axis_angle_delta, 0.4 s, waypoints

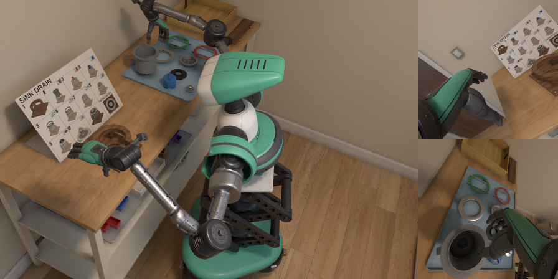R 541 -553 185, 14 20 -97, -54 -80 -25, 62, tips 14 8 124, 21 85 126, 4 86 125, -12 86 122, -27 88 109. L 518 329 270, 32 -13 -94, -87 35 -34, 96, tips 15 12 123, 21 -106 124, 4 -106 125, -13 -107 122, -28 -104 102. Base. Camera 118 1066 1235, 4 -69 -72, -98 -15 10

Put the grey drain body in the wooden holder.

right position: 0.1 -0.7 -0.8; rotation: 0.06 -0.05 -1.00 2.8; gripper: 6.2; thumb: 0.0 0.0 0.0; index: 0.0 0.0 0.0; middle: 0.0 0.0 0.1; ring: 0.0 0.0 0.0
left position: 0.0 0.0 0.0
base: 0.0 0.0 0.0
